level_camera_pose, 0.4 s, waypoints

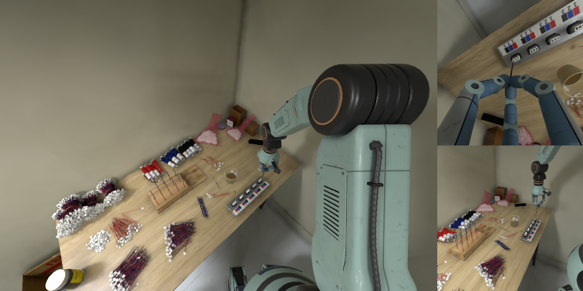R 228 656 419, 9 100 -1, -94 9 34, 0, tips 0 -8 146, 5 4 145, -5 4 145. Base. Camera 796, 0 76 66, 100 0 0
R557664355509600499406509534000t500500500i500500500m500500500 B500500500

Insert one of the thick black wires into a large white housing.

R557667355t500506497i493496496m507497496
